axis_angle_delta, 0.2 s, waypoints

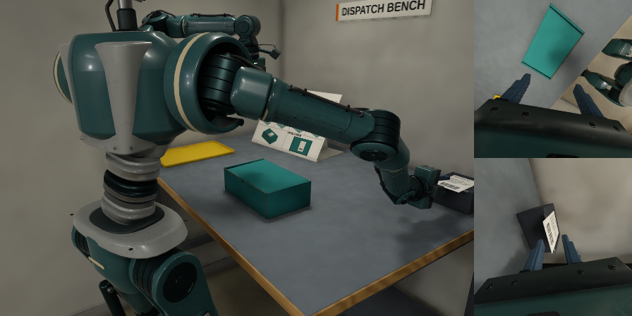R 665 -512 90, 93 -33 -19, 18 -6 98, 35. L 432 2 331, 0 -1 -100, -100 -1 0, 85. Base. Camera -422 -664 519, 72 61 -33, 64 -77 -3

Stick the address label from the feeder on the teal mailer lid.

right position: 1.7 -0.6 -0.4; rotation: -0.36 -0.93 0.00 0.7
left position: 0.0 0.0 0.0
base: 0.0 0.0 0.0
